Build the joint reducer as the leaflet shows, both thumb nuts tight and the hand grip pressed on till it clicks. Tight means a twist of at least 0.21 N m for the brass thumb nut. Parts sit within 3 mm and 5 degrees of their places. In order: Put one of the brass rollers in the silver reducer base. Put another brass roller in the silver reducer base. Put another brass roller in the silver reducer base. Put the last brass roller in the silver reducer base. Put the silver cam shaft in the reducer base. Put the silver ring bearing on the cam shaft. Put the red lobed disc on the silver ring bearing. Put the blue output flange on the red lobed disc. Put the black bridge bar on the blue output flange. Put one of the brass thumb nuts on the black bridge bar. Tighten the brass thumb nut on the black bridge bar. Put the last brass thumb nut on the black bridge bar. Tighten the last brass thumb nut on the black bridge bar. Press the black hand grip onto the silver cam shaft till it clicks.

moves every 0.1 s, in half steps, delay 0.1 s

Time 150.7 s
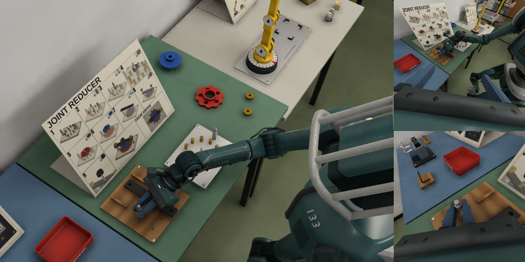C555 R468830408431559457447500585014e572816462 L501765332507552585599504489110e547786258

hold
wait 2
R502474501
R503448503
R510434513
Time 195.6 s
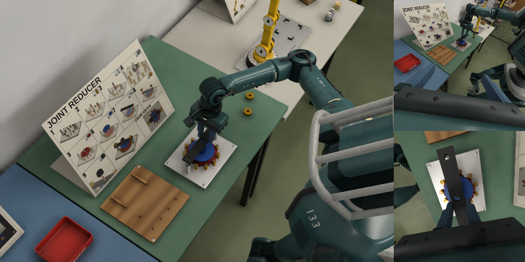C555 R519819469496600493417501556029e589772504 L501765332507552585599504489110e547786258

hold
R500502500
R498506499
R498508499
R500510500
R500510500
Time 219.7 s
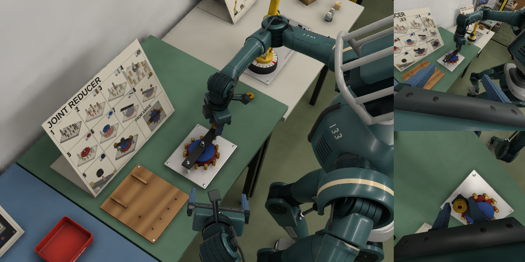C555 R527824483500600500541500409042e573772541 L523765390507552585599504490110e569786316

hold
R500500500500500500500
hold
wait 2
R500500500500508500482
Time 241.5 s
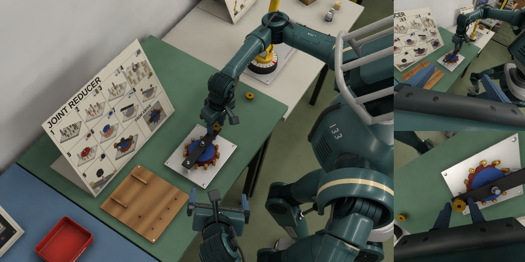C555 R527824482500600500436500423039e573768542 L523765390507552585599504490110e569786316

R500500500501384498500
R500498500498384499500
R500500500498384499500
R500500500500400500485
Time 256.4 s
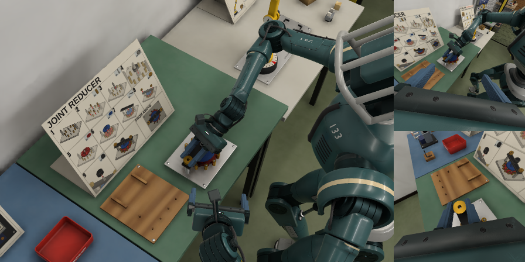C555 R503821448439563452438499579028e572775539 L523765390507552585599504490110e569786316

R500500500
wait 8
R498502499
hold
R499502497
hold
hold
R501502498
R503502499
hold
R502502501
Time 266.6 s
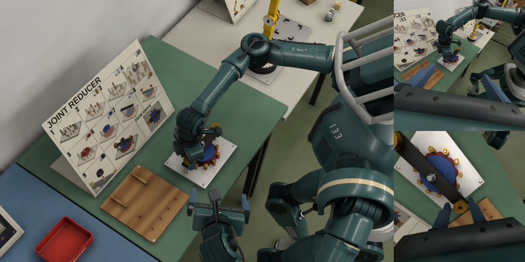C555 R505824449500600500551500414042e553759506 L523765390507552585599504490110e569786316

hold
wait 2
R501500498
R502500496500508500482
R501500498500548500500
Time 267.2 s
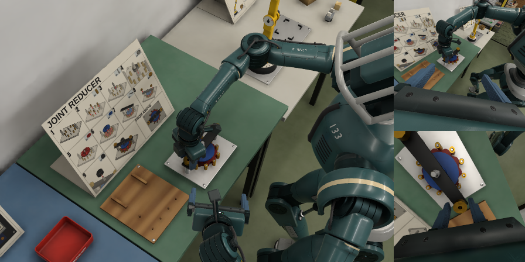C555 R505824449500600500556500417042e553759506 L523765390507552585599504490110e569786316

R500500500500592500500
R500500500501610503500
R500500500501614503500
R500500500500614500500
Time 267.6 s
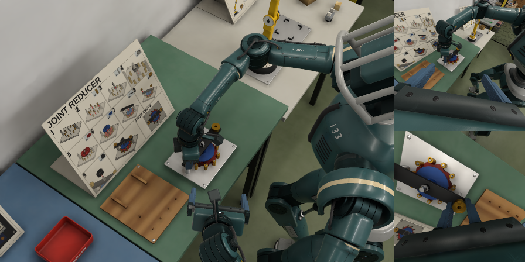C555 R505824449500600500502500400029e552759506 L523765390507552585599504490110e569786316

R500500500500616500494
R500500500501616503500
R500500500501614503500
R500500500502614501500
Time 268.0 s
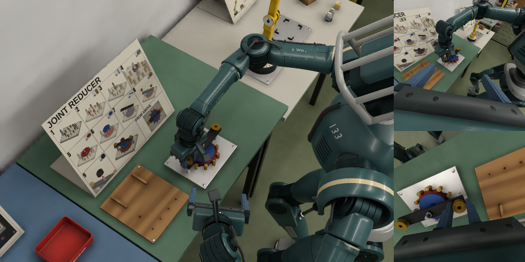C555 R505824449500600500424500435029e553759506 L523765390507552585599504490110e569786316

R500500500499614502500e498494499
R500500500501614503500
R500500500502616501500
R498500499501616503500
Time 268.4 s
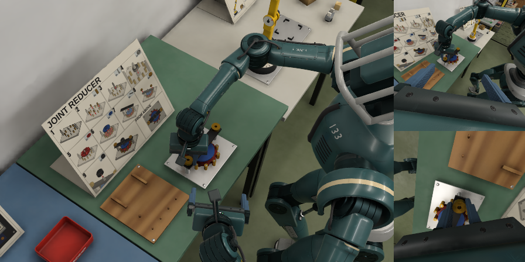C555 R505824449501600500401501515029e552759505 L523765390507552585599504490110e569786316

R498500499501614503500
R498500499501614503500
R498500499501614503500
R498500499501614503500
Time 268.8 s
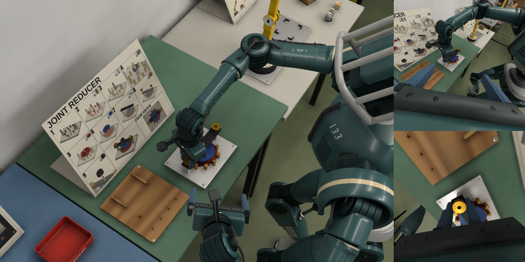C555 R506824449501600500448501586029e552759506 L523765390506552585599504490110e569786316

R498500499502616501500
R498500499502616501500
R498500499504614502500
R498500499504614502500
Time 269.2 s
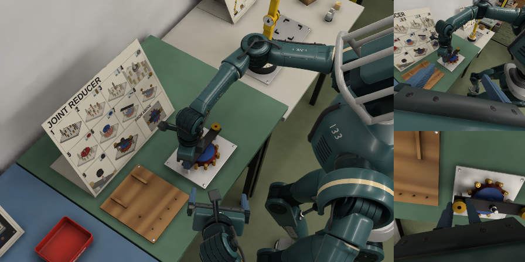C555 R506824449501600499533501595029e553759506 L523765390506552585599504490110e569786316

R498500499502616501500
R498500499502614501500
R498500499502614501500
R498500499501614503500
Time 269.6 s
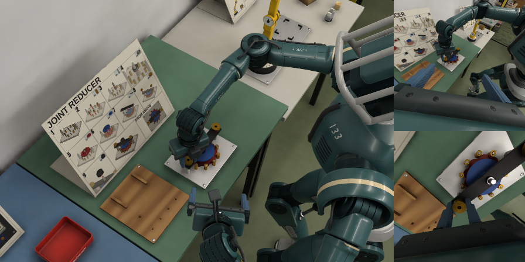C555 R505824449500600499593500536029e553759506 L523765390506552585599504490110e569786316

R498500499501598503514
R500500500500518500510
R500500500500430500500
R500500500500392500500
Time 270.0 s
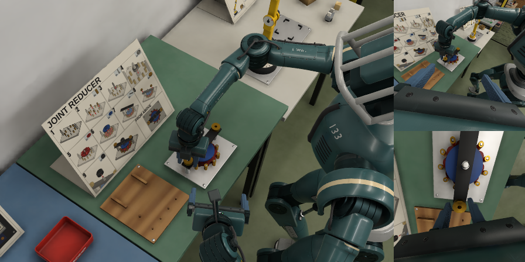C555 R505824449500600500598500481043e552759506 L523765390507552585599504490110e569786316

R500500500498384499500
R500500500499382497500
R500500500501384498500
R500500500500384500500
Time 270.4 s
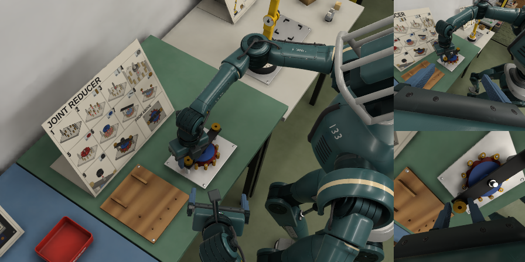C555 R505824449500600499578500562039e552759506 L523765390507552585599504490110e569786316

R499500502498384499500
R502500501498384499500
R502500501500384500500
R500500500500384500500
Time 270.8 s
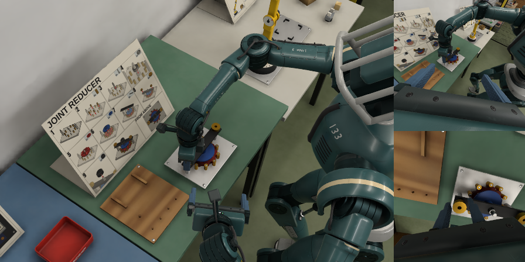C555 R505824449500600499502501600039e553759506 L523765390507552585599504490110e569786316

R500500500501384498500
R500500500501384498500
R500500500499384497500
R500500500499382497500
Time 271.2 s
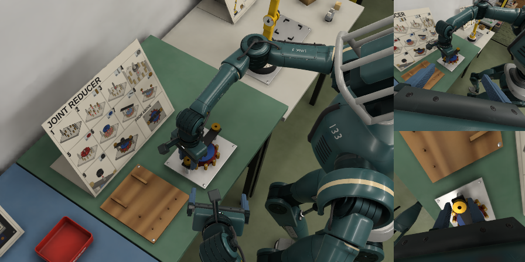C555 R505824449500600501424500565039e552759505 L523765390507552585599504490110e569786316

R500500500498384499500
R500500500498384499500
R499500502500384500500
R500500500500384500500
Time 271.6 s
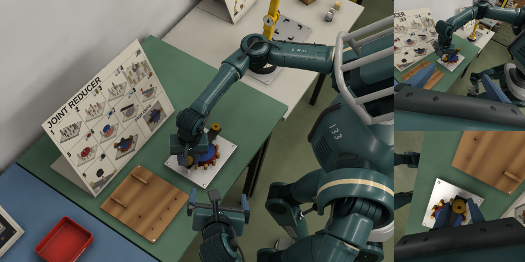C555 R505824449500600500402500482039e552759506 L523765390507552585599504490110e569786316

R500500500501384498500
R498500499501384498500
R498500499499384497500
R500500500499382497500
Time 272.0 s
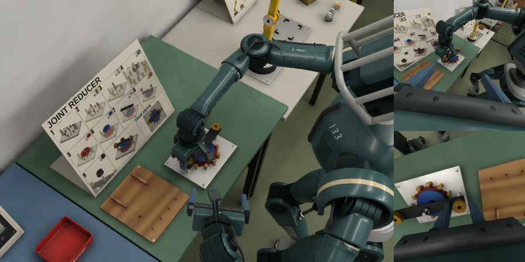C555 R505824449500600501452500412039e552759506 L523765390507552585599504490110e569786316

R502500501498384499500
R500500500500384500500
R500500500500400500485
R500500500500482500500
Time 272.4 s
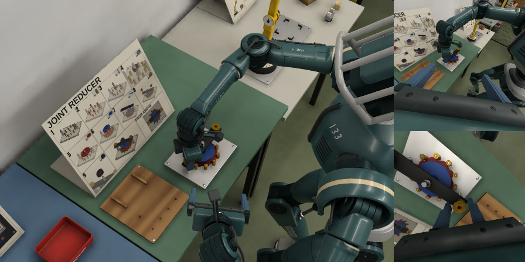C555 R505824449499600500537500407039e553759506 L523765390507552585599504490110e569786316

R500500500500570500500
R500500500500608500500
R500500500502616501500
R500500500502618501494
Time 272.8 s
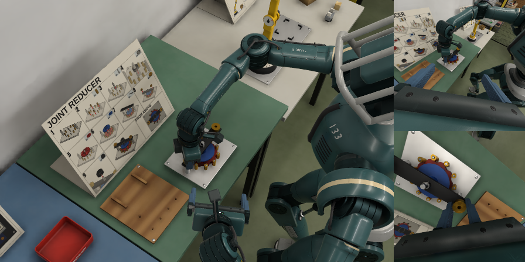C555 R505824449500600500510500401029e553759506 L523765390507552585599504490110e569786316

R500500500501618503500e500492500
R500500500501616503500
R500500500501616503500
R500500500500616500500
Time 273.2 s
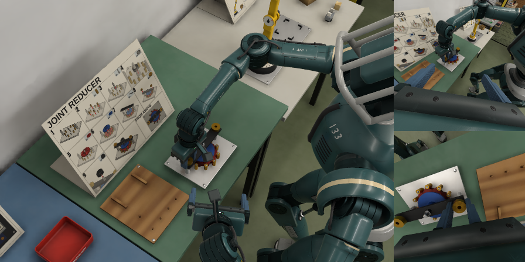C555 R505824449500600500429500429029e552759506 L523765390506552585599504490110e569786316

R500500500500616500500
R500500500501616503500
R500500500501616503500
R500500500501618503500
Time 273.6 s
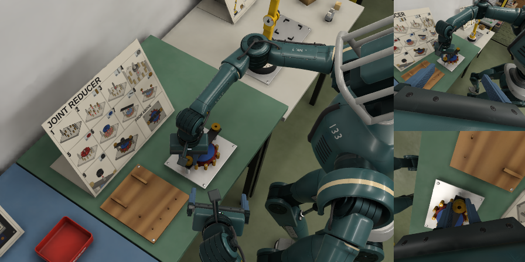C555 R505824449500600500400500510029e552759506 L523765390507552585599504490110e569786316

R498500499501618503500
R498500499501616503500
R498500499501616503500
R498498499501616503500
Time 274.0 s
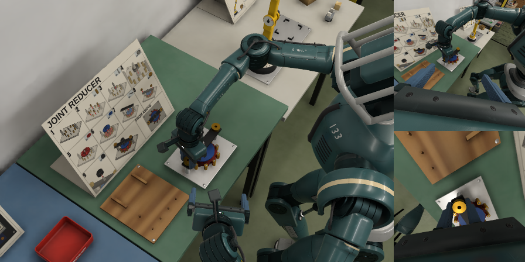C555 R505824449501600500445501583029e552759505 L523765390507552585599504490110e569786316

R500498500501616503500
R498498499501616503500
R498498499502616501500
R498498499502616501500
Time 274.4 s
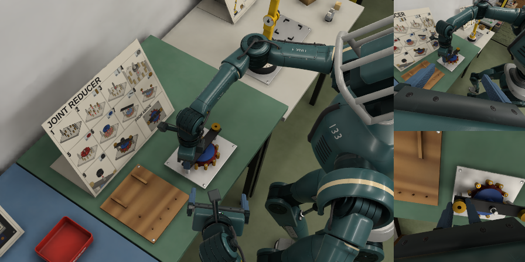C555 R505824449500600499530501596029e553759506 L523765390507552585599504490110e569786316

R498498499502618501500e499490497
R500498500502618501500
R500498500502616501500
R498498499502616501500
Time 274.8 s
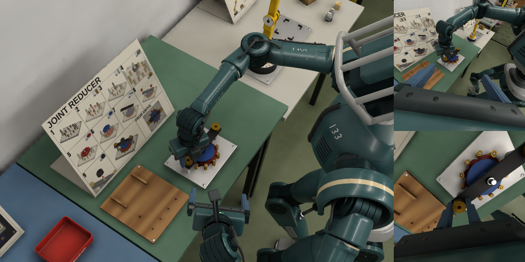C555 R505824449500600499593500537029e552758506 L523765390506552585599504490110e569786316

R498498499502608501500
R498498499502566501500
R500498500500524500500
hold
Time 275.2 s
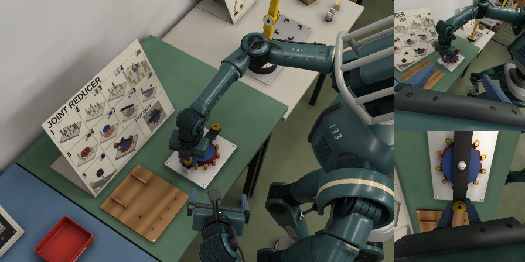C555 R505824449500600500594500467029e552758506 L523765390507552585599504490110e569786316

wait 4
R500496500
hold
hold
R500496500500450500515
R500496500500402500510
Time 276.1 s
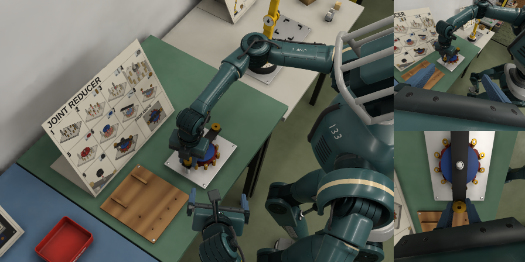C555 R505824449500600500595500469029e552758506 L523765390507552585599504490110e569786316

R500498500500386500500
R500502500499384497500
R500502500499382497500
R500500500498384499500
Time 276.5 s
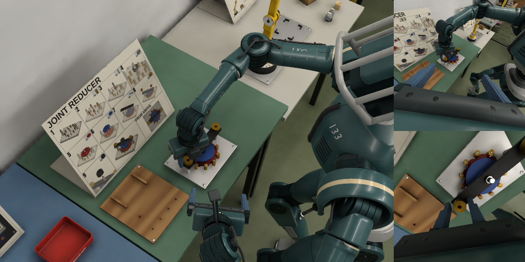C555 R505824449501600500585500553039e552758506 L523765390506552585599504490110e569786316

R500500500500384500500
R500500500500384500500
R500500500499384497500
R500500500499382497500
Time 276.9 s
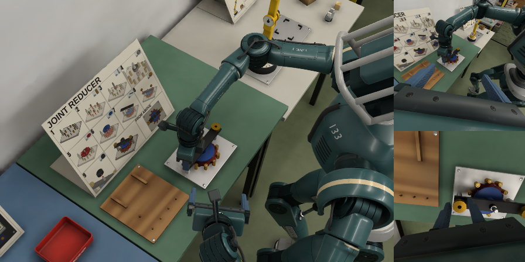C555 R505824449500600500513500599039e552758506 L523765390507552585599504490110e569786316

R500500500498384499500
R500500500500384500500
R500500500500384500500
R500500500498384499500
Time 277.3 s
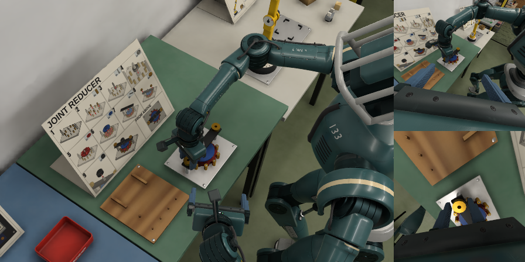C555 R505824449500600500431500573039e552759505 L523765390507552585599504490110e569786316

R500500500499384497500
R500500500501384498500
R500500500500384500500
R500500500498382499500
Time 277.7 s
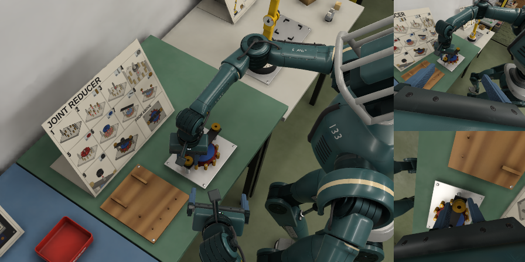C555 R505824449500600501400500493039e552759505 L523765390507552585599504490110e569786316

R500500500499384497500
R500500500501384498500
R500500500500384500500
R500500500498384499500
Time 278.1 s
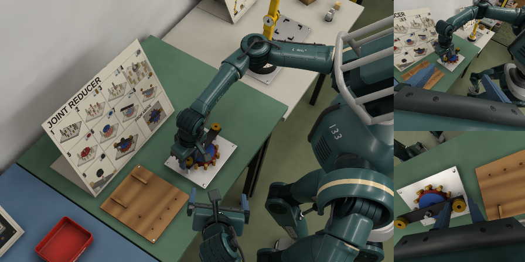C555 R505824449500600501443500418039e552759506 L523765390507552585599504490110e569786316

R500500500499384497500
R500500500501384498500
R500500500500382500500
R500500500500398500485
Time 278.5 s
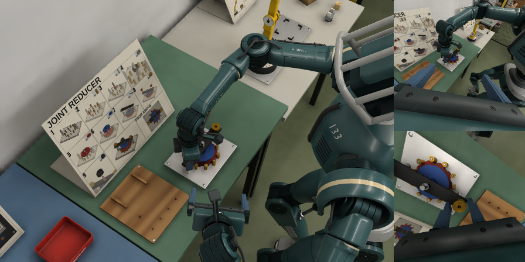C555 R505824449500600500527500404039e552759506 L523765390507552585599504490110e569786316

R500500500500482500500
R500500500500570500500
R500500500500610500500
R500500500502616501500
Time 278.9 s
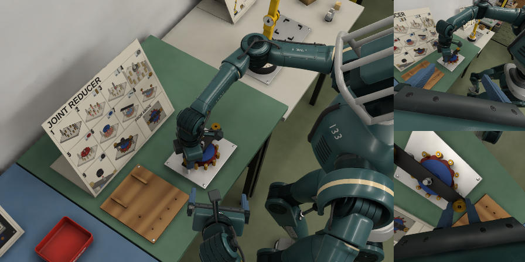C555 R505824449500600500522500402028e553759506 L523765390507552585599504490110e569786316

R500500500502616501495
R500500500501618503500
R500500500501618503500
R500500500502616501500e501492498
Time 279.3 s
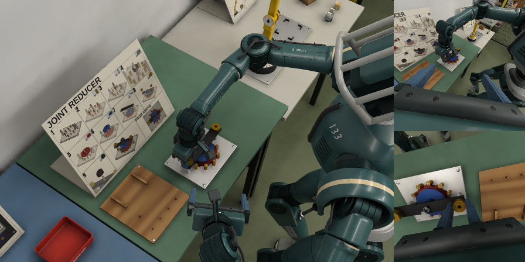C555 R505824449500600500438500422028e553759506 L523765390507552585599504490110e569786316

R500500500502616501500
R500500500502616501500
R500500500502616501500
R500500500501616503500
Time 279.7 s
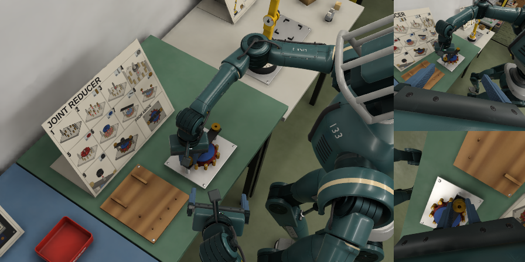C555 R505824449501600500400501498028e552759505 L523765390506552585599504490110e570786316

R500500500501618503500
R500500500501618503500
R498500499501616503500
R498500499502616501500
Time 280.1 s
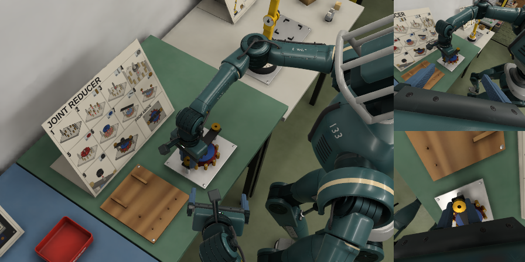C555 R505824449501600499436501577028e553759506 L523765390507552585599504490110e570786316

R498500499504616502500
R498500499504616502500
R498500499503616503500
R498498499503618503500
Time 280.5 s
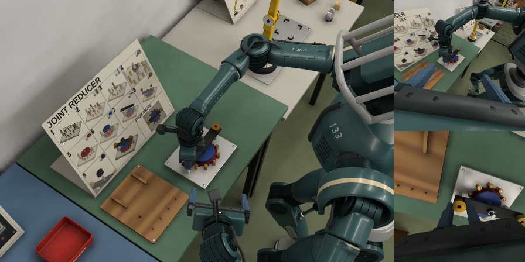C555 R505824449501600499518501598028e553759506 L523765390507552585599504490110e570786316

R500498500502616501500e497492497
R500498500502616501500
R500498500502616501500
R500498500502616501500
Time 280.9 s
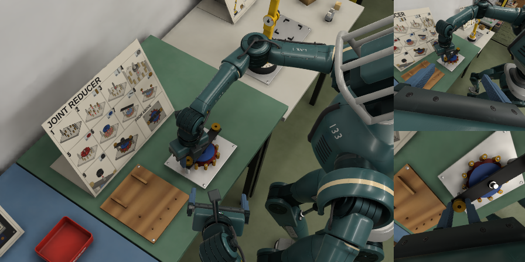C555 R505824449500600499588500548028e553758506 L523765390507552585599504490110e569786316

R500498500502616501500
R500498500502600501514
R500498500502520501510
R500498500500430500500
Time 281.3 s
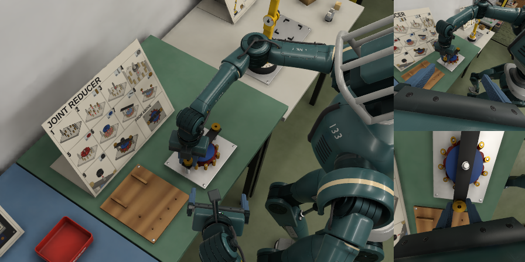C555 R505824449500600499597500476035e553758506 L523765390506552585599504490110e569786316

R500500500500390500500
R499502502500384500500
R500502500501384498500
R500500500501384498500
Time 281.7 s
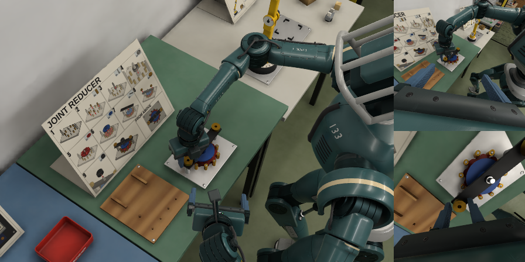C555 R505824449500600500585500553038e553758506 L523765390506552585599504490110e569786316

R501500498498384499500
R500500500498384499500
R500500500501384498500
R500500500501384498500
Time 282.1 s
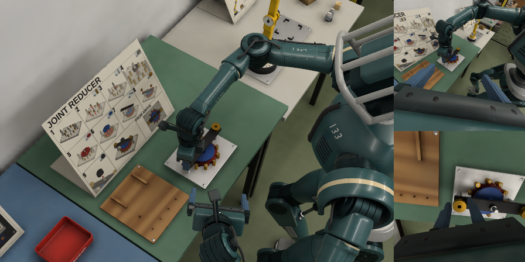C555 R505824449500600500512500599038e552759506 L523765390507552585599504490110e569786316

R500500500498384499500
R499500502498384499500
R499500502498384499500
R500500500501384498500
